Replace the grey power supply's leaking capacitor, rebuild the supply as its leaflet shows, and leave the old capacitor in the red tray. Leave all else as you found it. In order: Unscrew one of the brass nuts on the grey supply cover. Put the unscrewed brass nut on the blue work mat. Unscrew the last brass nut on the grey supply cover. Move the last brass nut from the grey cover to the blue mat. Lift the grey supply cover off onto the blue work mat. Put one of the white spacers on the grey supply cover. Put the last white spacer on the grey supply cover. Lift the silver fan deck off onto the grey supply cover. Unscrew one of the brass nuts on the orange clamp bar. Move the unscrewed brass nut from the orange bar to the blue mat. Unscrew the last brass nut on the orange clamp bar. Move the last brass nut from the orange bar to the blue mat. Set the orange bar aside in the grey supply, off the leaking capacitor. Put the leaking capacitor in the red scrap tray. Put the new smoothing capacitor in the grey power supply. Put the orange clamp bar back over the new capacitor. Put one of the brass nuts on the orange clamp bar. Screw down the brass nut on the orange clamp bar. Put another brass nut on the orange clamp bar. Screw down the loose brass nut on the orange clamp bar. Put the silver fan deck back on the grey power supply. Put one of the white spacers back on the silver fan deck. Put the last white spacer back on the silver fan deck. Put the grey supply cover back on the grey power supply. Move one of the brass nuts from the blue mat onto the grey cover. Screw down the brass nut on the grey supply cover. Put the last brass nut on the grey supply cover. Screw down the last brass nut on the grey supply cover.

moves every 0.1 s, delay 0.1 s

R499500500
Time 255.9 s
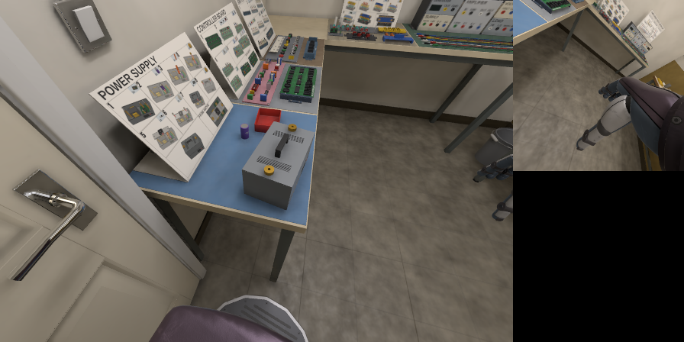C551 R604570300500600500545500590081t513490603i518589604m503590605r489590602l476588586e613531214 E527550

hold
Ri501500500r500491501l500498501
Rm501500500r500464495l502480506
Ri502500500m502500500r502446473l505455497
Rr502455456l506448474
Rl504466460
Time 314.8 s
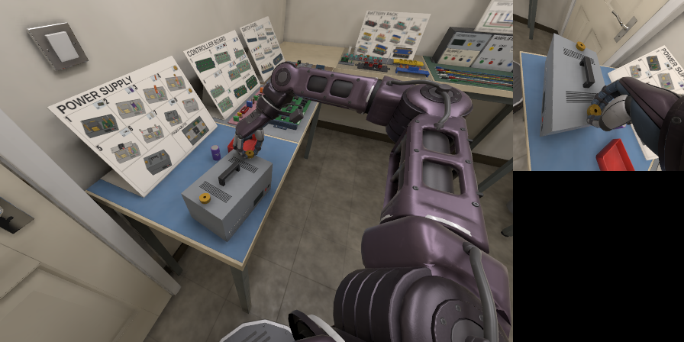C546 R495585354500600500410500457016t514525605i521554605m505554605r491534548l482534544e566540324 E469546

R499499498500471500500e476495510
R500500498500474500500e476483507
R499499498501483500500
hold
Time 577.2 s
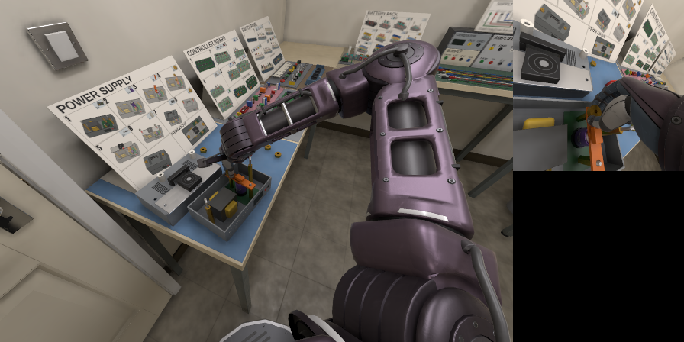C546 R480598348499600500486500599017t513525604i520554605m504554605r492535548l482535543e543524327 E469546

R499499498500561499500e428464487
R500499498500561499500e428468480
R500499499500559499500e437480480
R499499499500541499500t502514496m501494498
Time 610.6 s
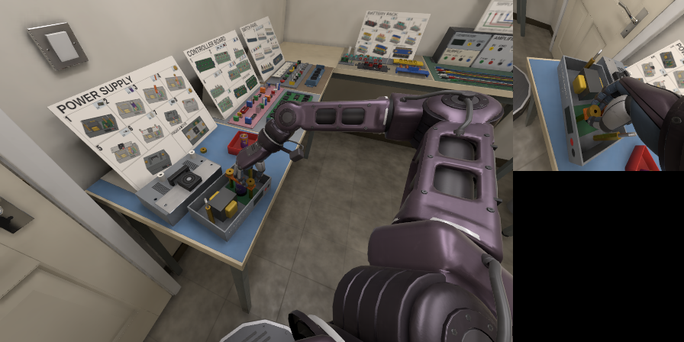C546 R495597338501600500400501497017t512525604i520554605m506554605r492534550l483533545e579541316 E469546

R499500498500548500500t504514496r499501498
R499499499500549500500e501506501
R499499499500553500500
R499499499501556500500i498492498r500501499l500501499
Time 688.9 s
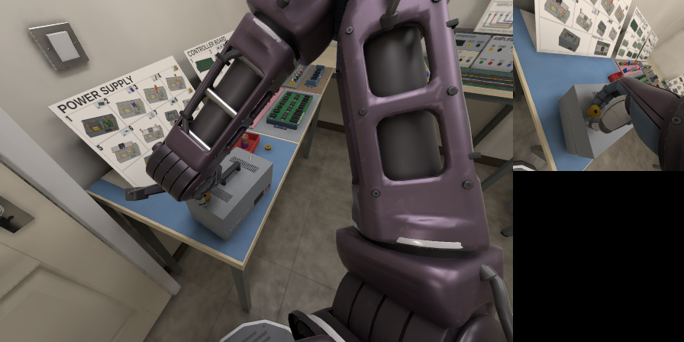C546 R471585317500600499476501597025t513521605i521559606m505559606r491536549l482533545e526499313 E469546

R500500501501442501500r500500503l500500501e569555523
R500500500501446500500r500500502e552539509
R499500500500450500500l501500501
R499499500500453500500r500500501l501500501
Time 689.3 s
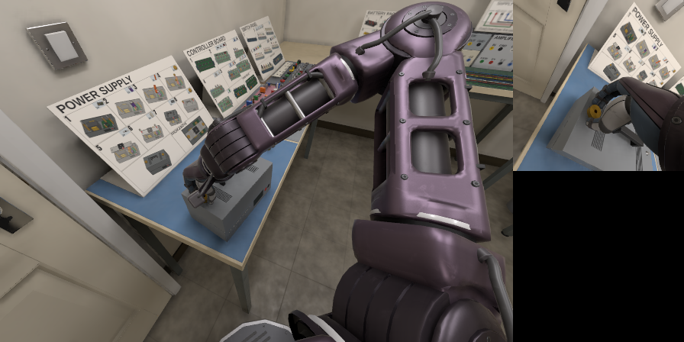C546 R471585317501600500410501544025t513521605i521559606m505559606r491534554l481533547e554520323 E469546

R499499501500455501500r500500501l501500501e514517502
R499499501500455501500l500500501
R499500500500454501500l500500501
R499500499500452500500l500500501
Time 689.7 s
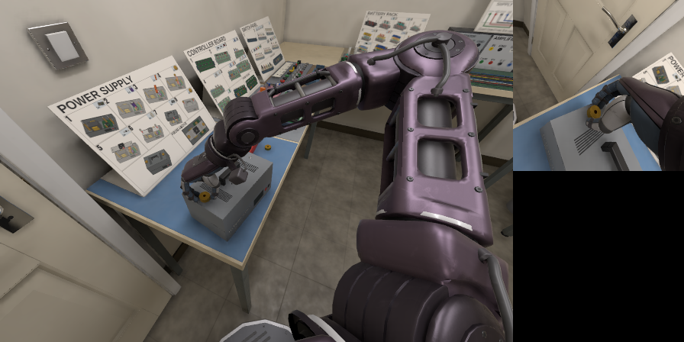C546 R471585317501600500400501492025t513521605i521559606m505559606r491534555l482533548e558525324 E469546

R499500498500449500500l500500501
R499500498500445500500e471517513
R499500499500441501500
R499500499500440501500l501500501e454503509
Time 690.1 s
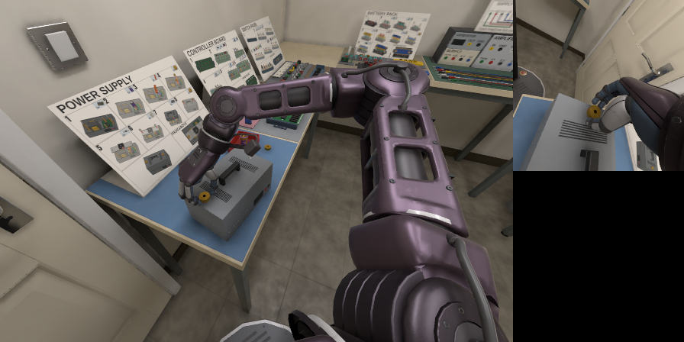C546 R471585317501600500435500424025t513521605i521559606m505559606r491534555l482533549e546536330 E469546

R499500498500450500500e458494504
R499499498500471500500
hold
hold
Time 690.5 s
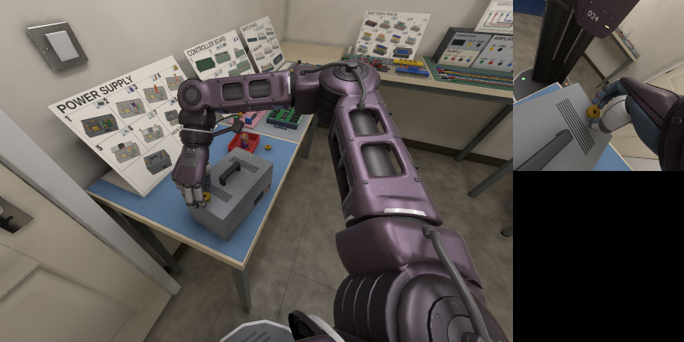C546 R471585317500600499485499401025t513521605i521559606m505559606r491534555l482533550e536534331 E469546

R501500499
hold
hold
Rt500506500i499494500m500494500e499495499
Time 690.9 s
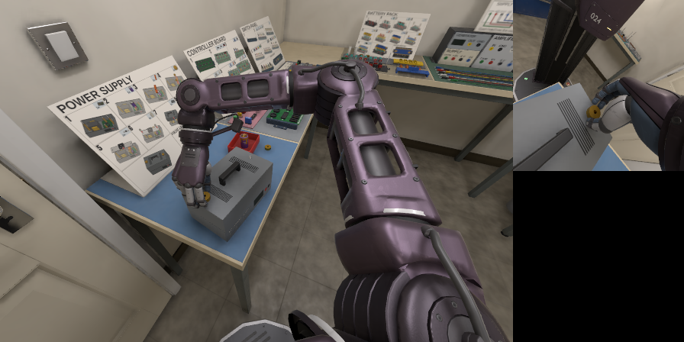C546 R471585317500600499485499401025t513521605i521559606m505559606r491534555l482533550e536534331 E469546

R500500499501501500500
Ri500494500m500494500e500491498
R499500499500502500500t500502499i500498499m500499499
Rt500508498i499496499m500496498l500500499
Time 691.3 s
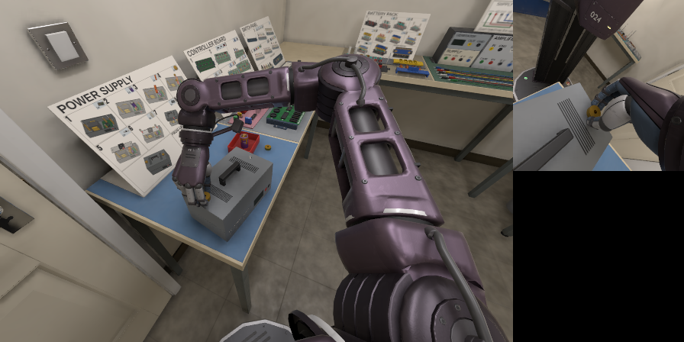C546 R471585317500600500484500401019t513523605i520554606m505555606r491534555l482533550e536532331 E469546

R500500499500503500500t501514496i499494498m500494497r500500498l500500498
R500500499500513500500t501517495i499492498m499493497e511496498
R499499499500526500500r500500498l501500498
R500499498500540500500t502515495m499492497r500500498l501500498
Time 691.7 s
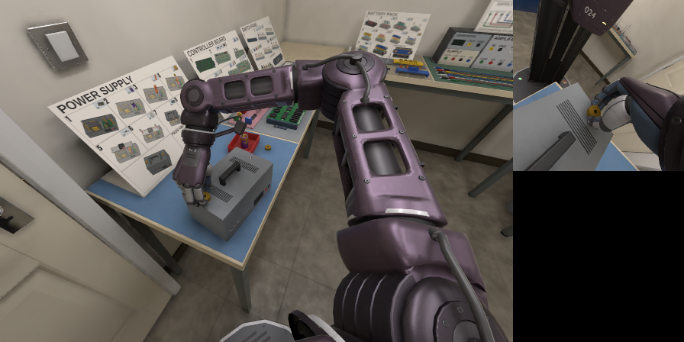C546 R471585317500600500467500406017t512524604i521554606m505554605r491534553l482533548e540530330 E469546

R500499498501550500500r500500498
R499499499500555500500r500500498l500500498
R499499499500555500500
R499499498500550501500r500500498l500500498
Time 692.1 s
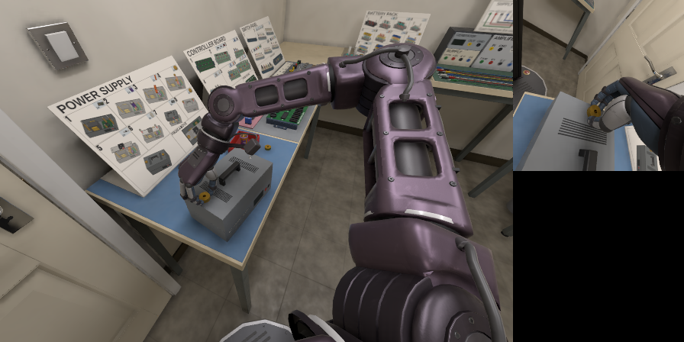C546 R471585317501600500414501450017t513525604i521554606m505554605r492534551l482533546e553526326 E469546

R499499498500545501500e506460480
R498499499499540500500
R499499499499535500500t502515496m500493498r500501498l500501498e483453477
R499499498499531500500e489474486
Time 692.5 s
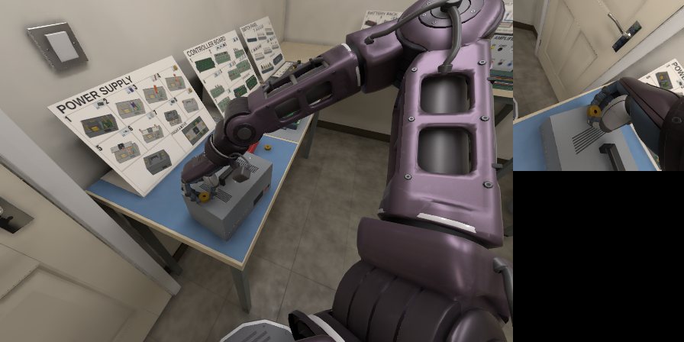C546 R471585317500600500400500498017t512524604i521553606m505554605r492534550l482533545e553514320 E469546

R499499498500528500500e500500500
R499500499500531499500e504519512
R499500500500542500500t503515496m500491497r500501499l500501499e497528519
R499499500500552500500
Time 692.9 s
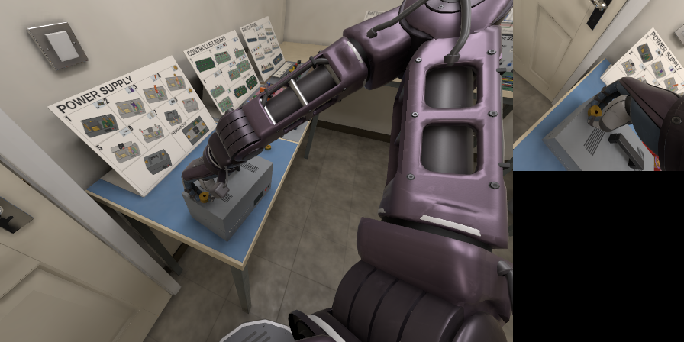C546 R471585317501600499411501546016t512525604i521553605m505555606r492535548l482534543e551513320 E469546

R499499500500556500500
R499500500500557500500e445480496
R499500499500556500500e437465480
R500499499501557500500e433458467
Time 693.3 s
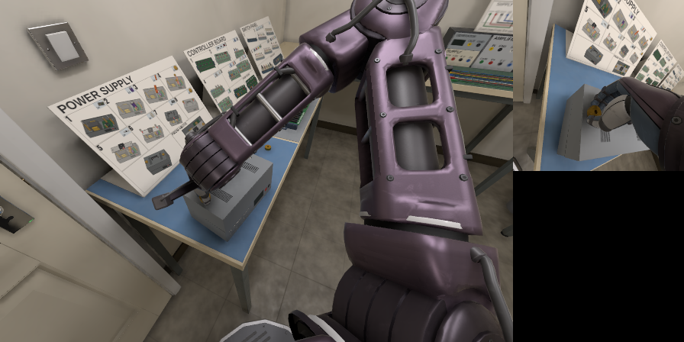C546 R471585317500600499467501594016t514525605i521553606m505554606r492536547l482535542e532507319 E469546

R500499499501558499500t501511497i498494498m500493497e436464461
R500499499500558500500m500494497e447481469
R500500499500557500500t500512496m500493497e455490474
R501500499500556500500t500514496i498493498m500492497e462497480
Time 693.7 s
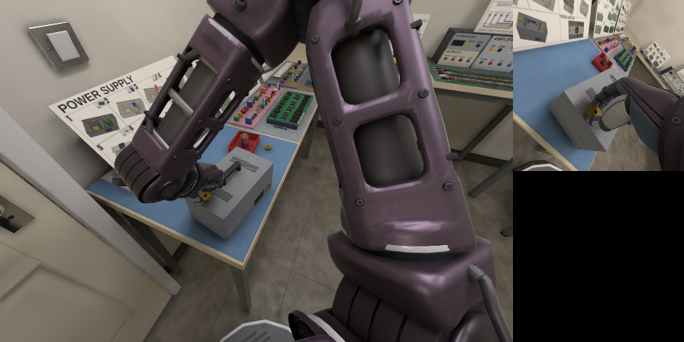C546 R471585317500600500535500594017t514524605i520553606m505554606r492536547l482535542e514497309 E469546

R500499498500555499500t500515495e466500481
R500499498500549500500i499493498
R500499498500530500500
hold
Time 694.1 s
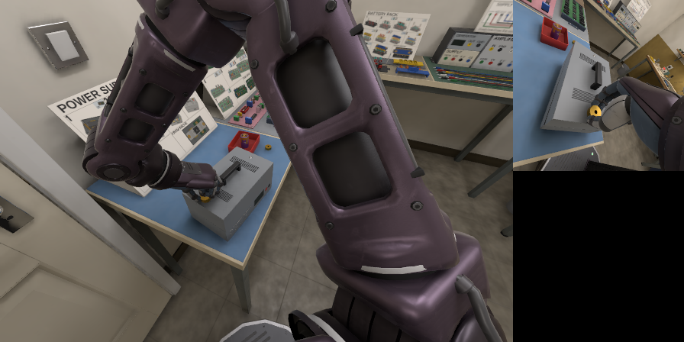C546 R471585317500600500589500546017t513525604i520553606m505554606r492536547l482535542e500498302 E469546

Rt500511497i499494498m500493497
Rt500510497m500494497
Ri499495498
R500499498500499500500t500505499i499498499m500497499
R500499498500496500500t501500500i500501500m500501500e500497497
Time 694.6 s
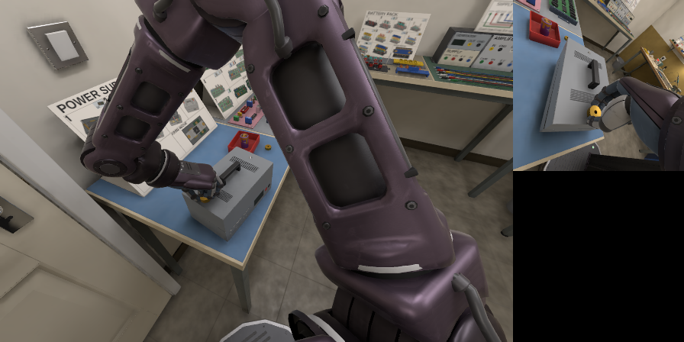C546 R471585317500600500589500545018t513524605i520553605m505554605r492536547l482535542e500498302 E469546

R500499498500480500500t500498500i500503500m500503500e505493495
R500499499500460500500t500496500i500504500m500504500
R500500499500446500500
R500500499500441500500t499498500i500503500r500500501l500500501e533493511
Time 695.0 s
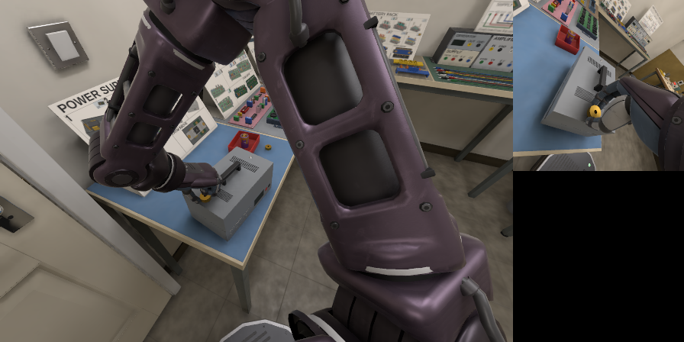C546 R471585318500600500560500580025t513520605i520557605m505558605r492536547l482535542e505495301 E469546

R500500498500441500500i500501500l500499503e545504525
R500499499500442501500r500498505l501498505
R499500499500441501500t500501500r500499503l500499503e561520534
R499499499500441501500m500499500l501498503e569536539
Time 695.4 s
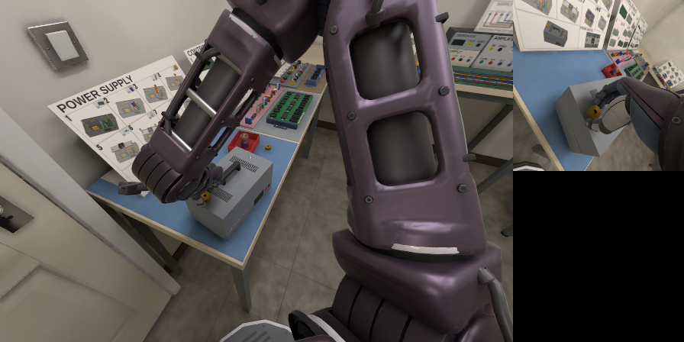C546 R471585317500600499482501598026t513520605i520558605m505559606r492534551l482533546e524498311 E469546

R499500499500441501500r500500502l501499502e576553539
R500500501500441501500l501499502e573557528
R500500501501444501500e559546514
R500499500501449500500r500500502l500500501
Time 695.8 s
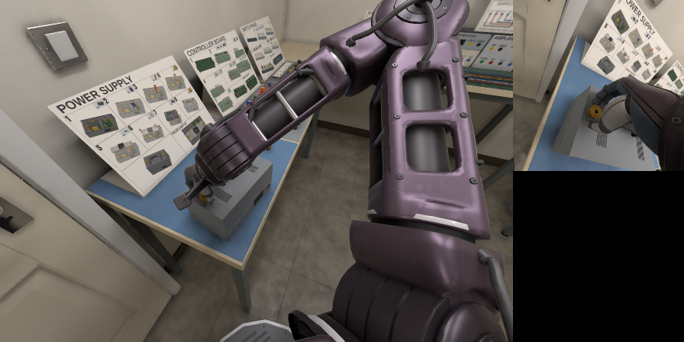C546 R471585317500600499423501564025t513521605i520558605m505558606r492534553l482532548e545513322 E469546

R499500499500453500500l500500501
R498499500500455500500
R499499501500458501500r500500501
R499500501501457501500r500500501
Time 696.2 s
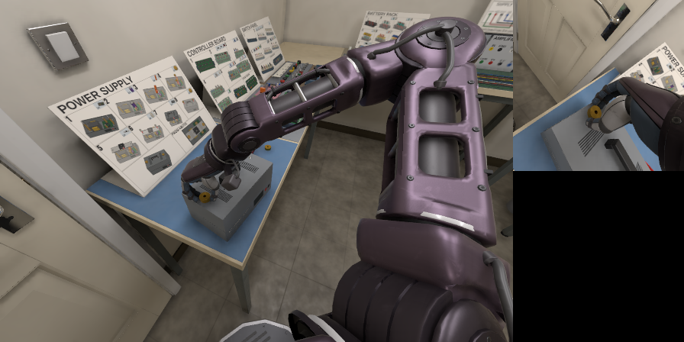C546 R471585317501600500400501499025t513521605i520558605m505558606r492534554l482532549e557522323 E469546

R499500500500453501500
R499500499500449500500e485527514
R499500498500445500500
R499500498500441500500e464515513
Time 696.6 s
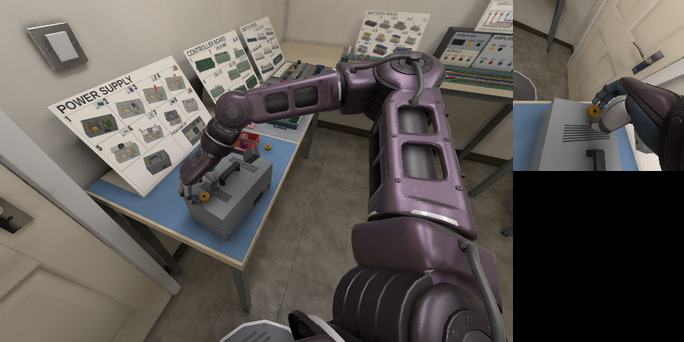C546 R471585317501600500417501445025t513521605i520558605m505558606r492534555l482532549e554530327 E469546

R499500498500440501500
R499499498500444501500e456500506
R500499498500463500500
R500499499l500500501
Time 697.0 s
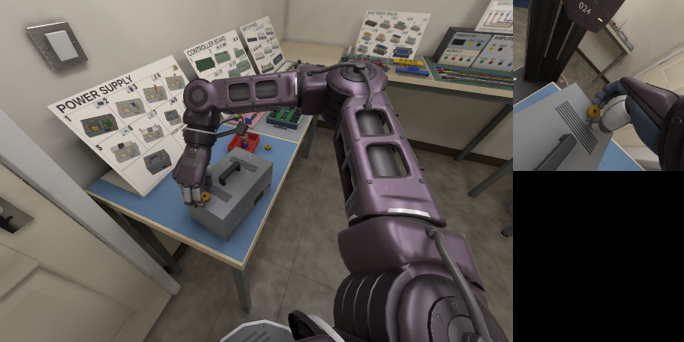C546 R471585317500600499483499401025t513521605i520558605m505558606r492534555l482532549e536534331 E469546

hold
hold
hold
Rt500505500i500495500m500494500e500495499
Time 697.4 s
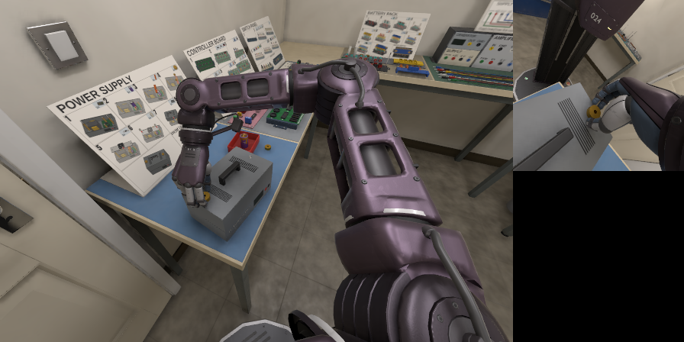C546 R471585317500600500485500401025t513521605i520558605m505558606r492534555l482532550e535534331 E469546

R499500498500501500500
Rt499505500i500495500m500494500e500492498
R500500499500502500500t499500499i499495500m500499499
Rt500505499i499499500m500497499
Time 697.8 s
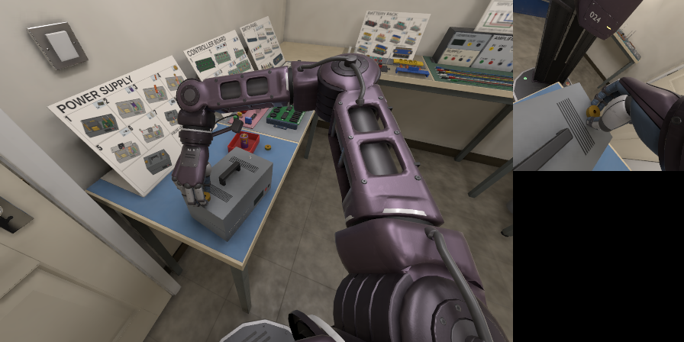C546 R471585317500600500484500401019t513522605i520554606m505554606r492534555l482532550e535531330 E469546

R500500499500503500500t501510498i499497499m500495498r500500499l500501499
R500500499500513500500t501516496i499494498m500492497r500500497l501500498
R500500499501526500500t501516495i499493497m500491496
R500500499501540500500t501516495i499492497l501500498
